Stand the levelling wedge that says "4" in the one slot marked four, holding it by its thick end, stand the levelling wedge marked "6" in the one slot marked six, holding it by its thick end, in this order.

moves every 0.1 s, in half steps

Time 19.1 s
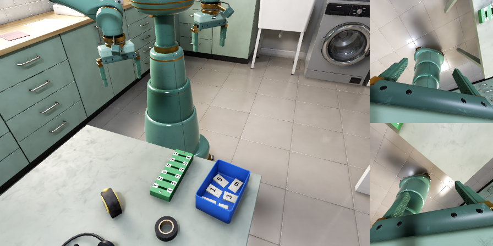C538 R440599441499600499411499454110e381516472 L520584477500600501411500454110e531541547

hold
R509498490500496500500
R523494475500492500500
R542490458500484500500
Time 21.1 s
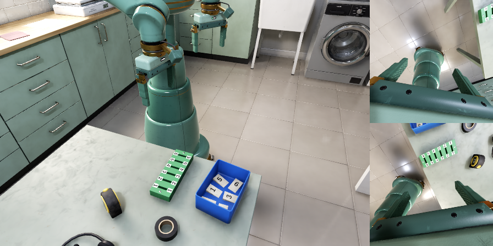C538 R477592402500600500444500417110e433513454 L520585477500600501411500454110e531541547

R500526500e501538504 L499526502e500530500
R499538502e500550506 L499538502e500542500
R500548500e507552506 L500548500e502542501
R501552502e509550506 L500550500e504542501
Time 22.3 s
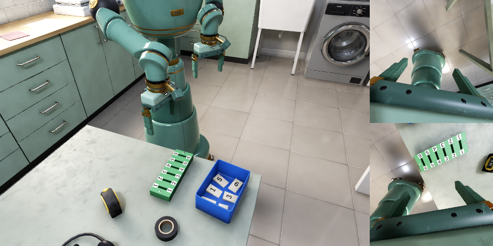C538 R477618402500600500444500417110e434543456 L520611477500600501411500454110e531567547

R500538500e500548500 L500538500e501542498
R500540500e499548502 L500540500e501542498
R500538500e498550501 L500538500e498542499
R500528500e494550500 L499530502e494542498
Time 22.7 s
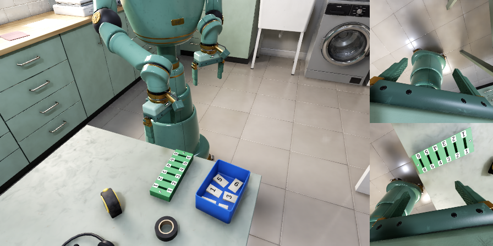C538 R477628402500600500444500417110e433553457 L520621477500600501411500454110e531576547

R500514500e493538502 L499516502e492532498
Re498518501 L500504500
hold
hold
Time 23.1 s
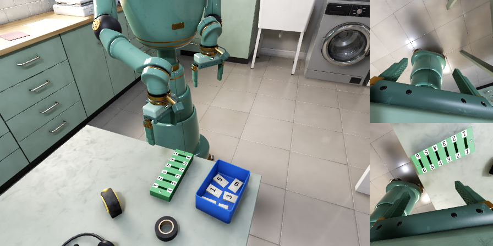C538 R477629402500600500444500417110e432558457 L520622477500600501411500454110e530580547

hold
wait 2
R499498502 L499502502
L499504502
Re496508499 L500508500e500508500
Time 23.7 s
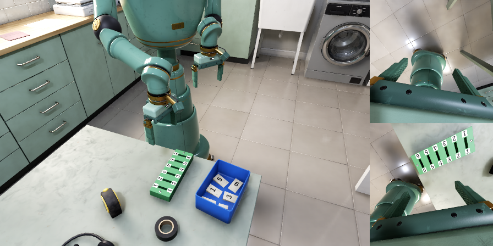C538 R477629402500600500444500417110e432558457 L520622477500600501411500454110e531580547

L500510500e500512500
Re494516498 L500512500e500514500
Re494516498 L499512502e500514500
Re494518498 L499516502e500518500
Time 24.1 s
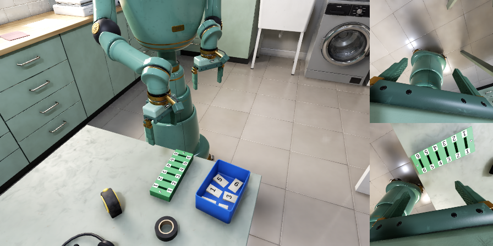C538 R477629402500600500444500417110e431562457 L520625477500600501411500454110e531583547

Re492520498 L500518500e500520500
Re493522496 L500520500e498522499
R500498500e493524496 L500522500e498526499
Re491528495 L499524502e500528500
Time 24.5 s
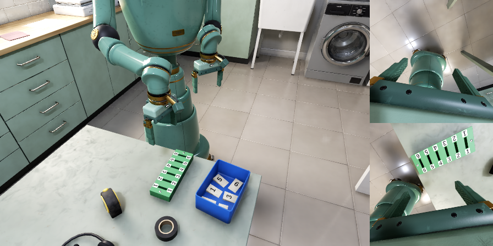C538 R477629402500600500444500417110e429566456 L520629477500600501411500454110e530587547

Re491528494 L499526502e500530500
Re493530494 L500530500e500530500
Re493532494 L500532500e501532498
Re492532492 L500532500e501536498
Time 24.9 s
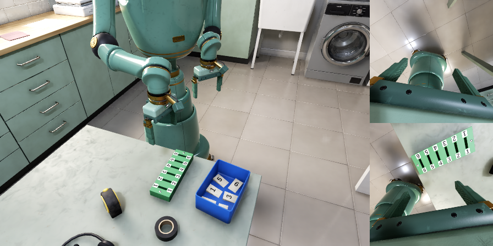C538 R477629402500600500444500417110e427573455 L520636477500600501411500454110e531594547

R498498499e492534490 L500534500e498538499
Re494536490 L499536502e498538499
Re495536488 L499536502e500540500
Re493536486 L500538500e501542498
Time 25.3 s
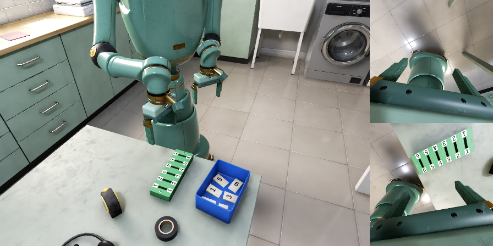C538 R477628402500600500444500417110e426581453 L520644477500600501411500454110e530603547

Re494536484 L500542500e501544498
Re494536484 L500542500e501544498
Re494534482 L499542502e500544500
Re493532480 L499544502e501544498
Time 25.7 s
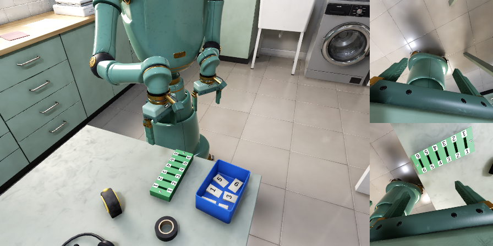C538 R477628402500600500444500417110e424589449 L520653477500600501411500454110e531612547

Re494530478 L500546500e501544498
Re492526477 L500544500e502544499
Re488522474 L500544500e504544499
Re489520472 L499546502e504544499
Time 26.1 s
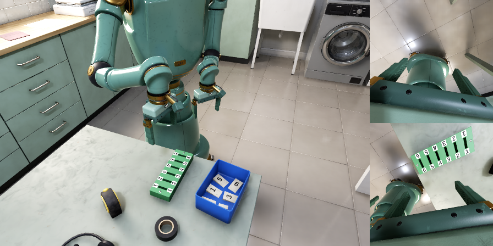C538 R477628402500600500444500417110e422594444 L520662477500600501411500454110e531622547

Re487518470 L499546502e502544499
Re486514469 L500544500e502544499
R498498499e484510469 L500540500e501542498
Re484508469 L500540500e501542498
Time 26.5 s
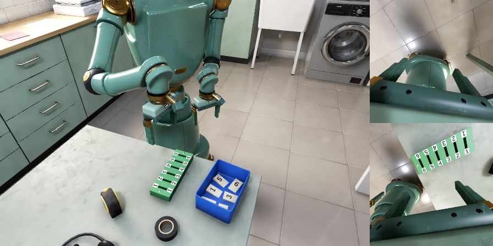C538 R477628402500600499444500417110e419598438 L520672477500600501411501454110e532632547

R499500502e486508469 L499540502e501542498
R499500502e487506470 L499540502502500501500e501542498
Re487506470 L499538502e501542498
Re489504470 L500538500e501542498
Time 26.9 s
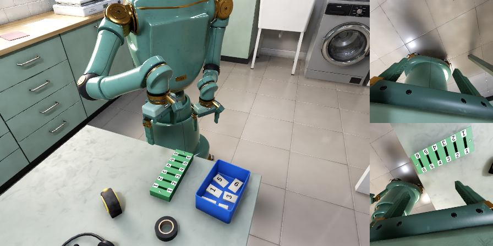C538 R477628402500600500444500417110e416599431 L520682477500600502411501454110e532641546

Re489504470 L500542500e502542501
Re491504473 L500542500e502542501
R499500502e493506473 L500538500e502542501
Re493504473 L500538500e502542501
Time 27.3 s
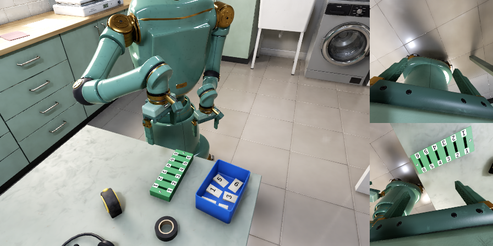C538 R477628402500600500444500417110e414600425 L520690477500600502411501454110e532650546

Re495504474 L500540500e502542501
R498500499e494504476 L500540500e502542501
Re496504476 L499540502e502542501
Re498504477 L499538502e502542501
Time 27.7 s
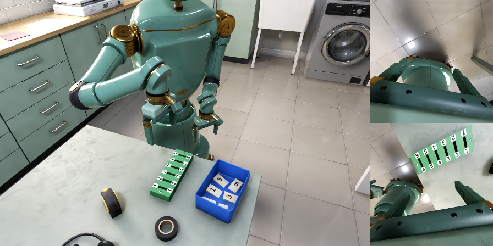C538 R477628402500600500444500417110e412601420 L520699477500600502411501454110e533659546

Re498504477 L500538500e500542500
Re499506479 L500536500e500542500
R499500502e499506479 L500534500e498540499
Re499504479 L500532500e498540501
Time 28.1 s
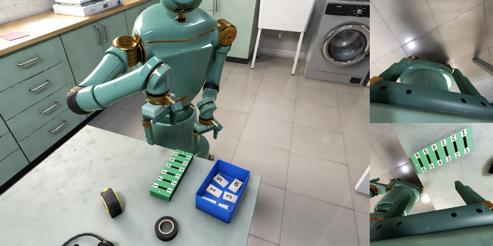C538 R477628402501600500444500417110e412603415 L520706477500600502411501454110e532668546

Re501504482 L498532501e498538501
R500500500e502504484 L500528500e500532500
R500500500499498502500e501504488 L500526500e504528501
R500500500e501504488 L500524500e504526501
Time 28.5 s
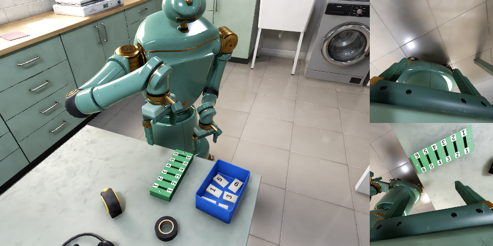C538 R477628402500600500444500417110e412603412 L520713477500600502411501454110e532675546

R499502502502500501500e501504490 L499524502e504524501
Re500504492 L500522500e504522501
Re500504494 L500520500498500499500e504518501
Re500504494 L500516500e503516503
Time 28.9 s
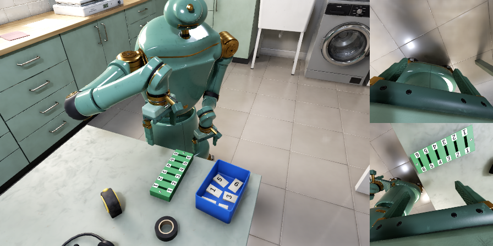C538 R477629402500600500445500417110e412604410 L520719477500600501411501454110e533680546

Re502504494 L499514502e502514501
L500512500e502512501
R500502500 L500510500e502510501
L500506500e502508499
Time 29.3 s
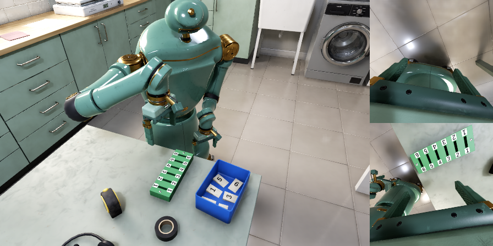C538 R477629402500600500445500417110e412605409 L520721477500600501411500454110e533683546

L499504502e502506501
hold
hold
R511502482498500501460e509494496
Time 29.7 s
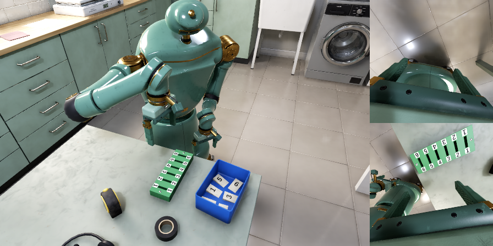C538 R477629402500600500445500417110e412605409 L520722477500600501411500454110e533683546

R527506460498498501460e523492492
R544510437498498501460e545494485
R554512421496498501460e556494484
R559516412494498500460e564492484
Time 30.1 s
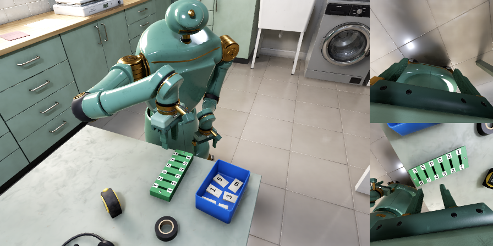C538 R485631389499600499446498416029e421603406 L520722477500600501411500454110e534683546

R559514410492498500477e570492486 L500500500
R562512409492496500500e580504488
R562512409492496500500
R562514409492498500500
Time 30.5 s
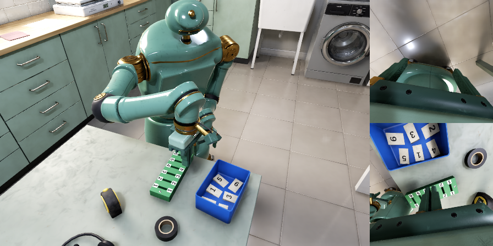C538 R496634372498600496447495415003e439603403 L520722477500600501411500454110e533684546

R559514412492498500500
R548512430
R534510451494498498500
R519504474
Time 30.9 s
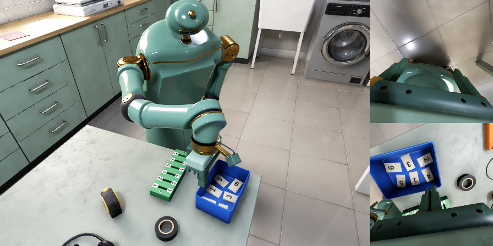C538 R508637354498600493449493415003e459604406 L520722477500600501411500454110e533684546

hold
hold
hold
R500512500
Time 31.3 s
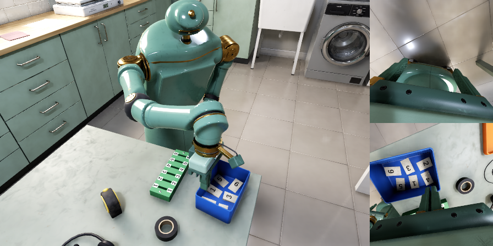C538 R509637353498600491449491415003e460604406 L520722477500600501411500454110e533684546

R498526499498502501500
R499540498
R498546499
R496546499
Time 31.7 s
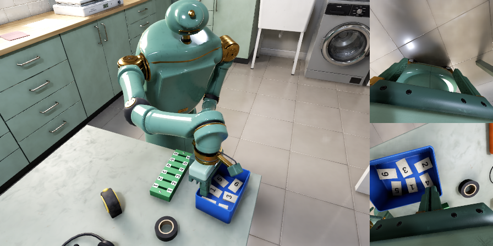C538 R509645353497599490448490415003e459609405 L520722477500600501411500454110e533684546

R495544497
R495534497
R496522499
R498510501
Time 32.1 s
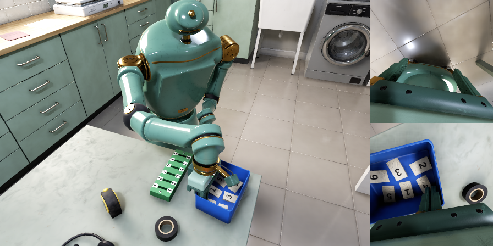C538 R507653352497599490448490415003e457613405 L520722477500600501411500454110e533684546

hold
hold
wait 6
R496500501
R496504501
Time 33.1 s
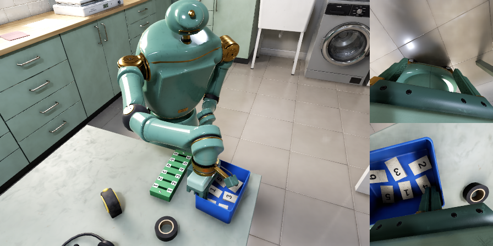C538 R507653352497599490448490415003e457614405 L520722477500600501411500454110e533684546

R496506499
R498506499
R498504499500500500508
hold
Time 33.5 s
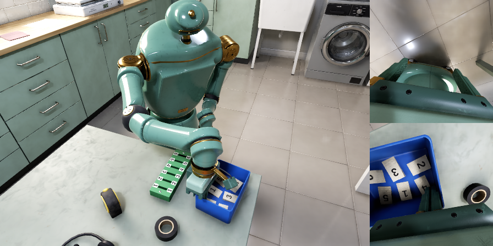C538 R507655352497599490448490415003e456615405 L520722477500600501411500454110e533684546

hold
R499500502
hold
R501494504
R504490509
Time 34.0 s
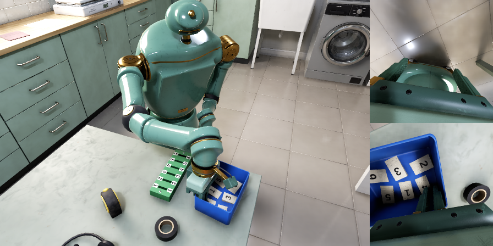C538 R507654352497599490448490415011e456614405 L520722477500600501411500454110e533684546

R508490515502500499500
R509496519502500499527
hold
R501498504
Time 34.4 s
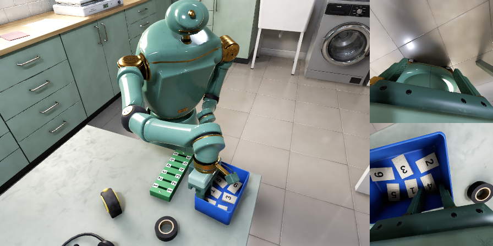C538 R508654355498600491448491415038e456615405 L520722477500600501411500454110e533684546

hold
R501498502
R499502502
R499504502
R500506500
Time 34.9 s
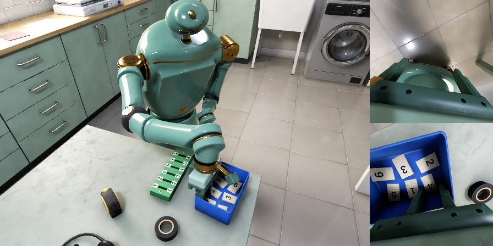C538 R508654355498600491448491415038e456615405 L520722477500600501411500454110e533684546

R500508500
R499508502
R499504502502500499492
R501502502507500496500
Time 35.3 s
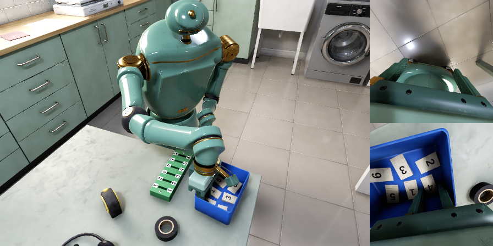C538 R508656355498600492448492415033e456616405 L520722477500600501411500454110e533684546

R503502505512500493500
R503502505510500494500
hold
R501498502
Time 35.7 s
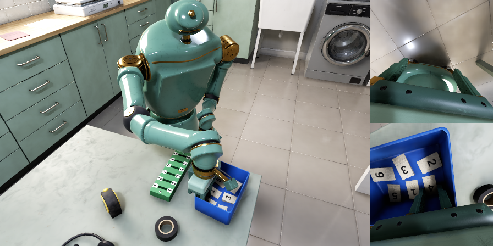C538 R509656356502600498448499415030e457616406 L520722477500600501411500454110e533684546

R499498502500500500492
hold
hold
hold
R499496502
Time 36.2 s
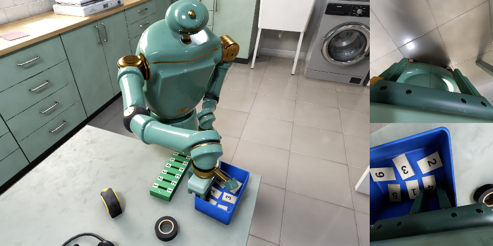C538 R509656356502600498448499415027e457616406 L520722477500600501411500454110e533684546

R499490502
R499478502
R498452501
R498430501
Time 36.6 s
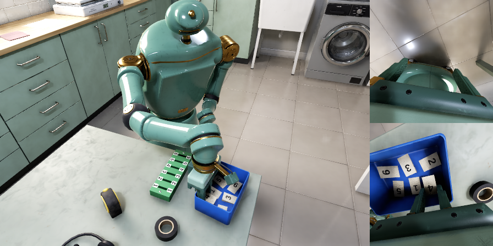C538 R509651356502600498448500415027e457613405 L520722477500600501411500454110e533684546

R498430501
R499444504
R499468502
hold
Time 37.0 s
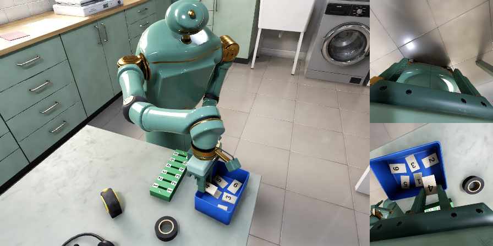C538 R509640356502600498448500415027e458606405 L520722477500600501411500454110e533684546

hold
hold
R494492507502490507500
R490488514508478517500
R486484521512468526500
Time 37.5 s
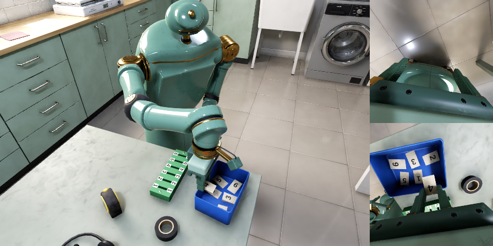C538 R507639357496600501455499411027e461604406 L520722477500600501411500454110e533684546

R483480524512462532500
R481480524510460534500e537462516
R481484524507460535500e527464516
R479486523505462535500e514470510
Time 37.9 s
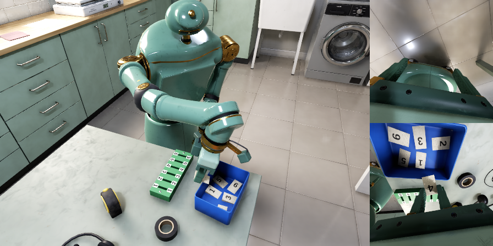C538 R504635362471596504483499401027e469596409 L520722477500600501411500454110e534683546

R479488523503462536500e504470507
R479492523501462535500e495470503
R481494526499462535500e489468503
R479502525497462534500e487468503
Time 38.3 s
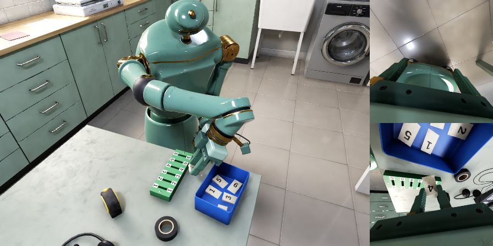C538 R500633367447585492513499401027e468590410 L520722477500600501411500454110e533684546

R479506525495460534500e485472502
R481508526491460533500e485474502
R481508524487462532500e493472504
R479508523485462533500e494472507
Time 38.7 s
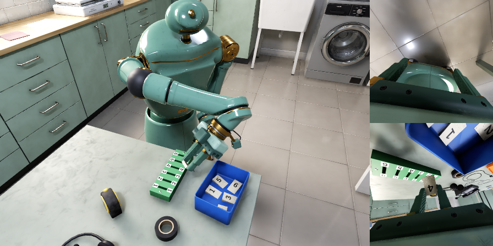C538 R496635372434568468542499409027e464584411 L520722477500600501411500454110e534683546

R481508524483462531500e499470510
R481508524482462528500e499468512
R481508524480462528500e503470513
R479508523477460525500e502480509
